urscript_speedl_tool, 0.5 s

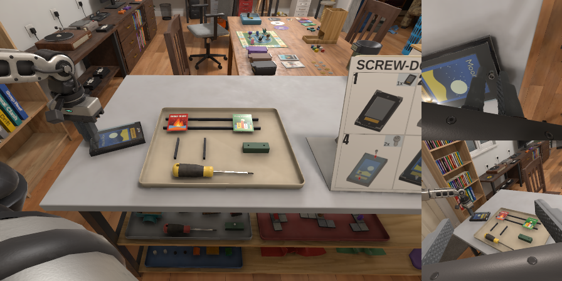R 277 -8 133, -66 15 74, 75 5 66, 110. L -342 398 444, 0 100 0, -99 0 14, 16. Base. Head 34 43. Camera 432, 0 68 73, 100 0 0

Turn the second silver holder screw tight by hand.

speedl(in_tool([0.000, 0.000, 0.000, 0.00, 0.00, 0.00]), a=5) # right
rq_move(0) # right
speedl(in_tool([0.000, 0.000, 0.000, 0.00, 0.00, -0.84]), a=5) # left
rq_move(218) # left
set_base([0.000, 0.000, 0.000])
set_head([0.00, 0.00])
